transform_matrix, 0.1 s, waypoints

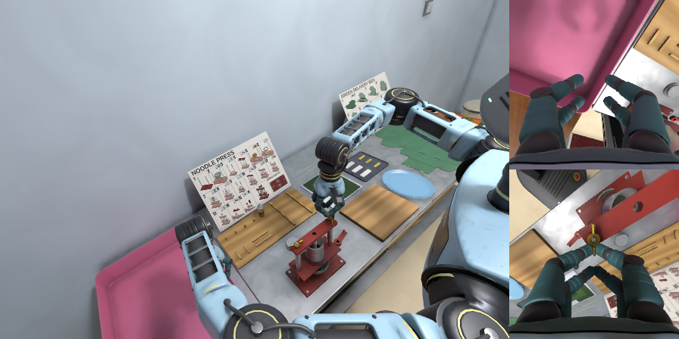R 403 -30 227, 3 5 -100, 72 69 6, 0, tips 18 -7 130, 19 7 131, -19 5 130, -19 -5 129. L 565 330 175, 0 0 -100, 18 -98 0, 28, tips 18 22 131, 19 -22 131, -19 -23 131, -19 23 131. Base. Camera 161 458 832, 59 -53 -61, -75 -64 -17
right matrix: -0.690 0.723 0.028 0.403 0.723 0.688 0.053 -0.030 0.019 0.056 -0.998 0.227; gripper: 0.000; thumb: 0.018 -0.007 0.130; index: 0.019 0.007 0.131; middle: -0.019 0.005 0.130; ring: -0.019 -0.005 0.129
left matrix: 0.984 0.176 0.003 0.565 0.176 -0.984 -0.002 0.330 0.002 0.002 -1.000 0.175; gripper: 0.028; thumb: 0.018 0.022 0.131; index: 0.019 -0.022 0.131; middle: -0.019 -0.023 0.131; ring: -0.019 0.023 0.131
base: 0.000 0.000 0.000

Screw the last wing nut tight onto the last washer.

right matrix: -0.393 0.918 0.043 0.393 0.919 0.392 0.039 -0.036 0.018 0.055 -0.998 0.226; thumb: 0.018 0.010 0.121; index: 0.020 -0.023 0.111; middle: -0.019 -0.019 0.114; ring: -0.019 0.018 0.114
left matrix: 0.985 0.175 -0.006 0.564 0.175 -0.985 0.001 0.330 -0.006 -0.002 -1.000 0.175; gripper: 0.029; middle: -0.019 -0.022 0.131
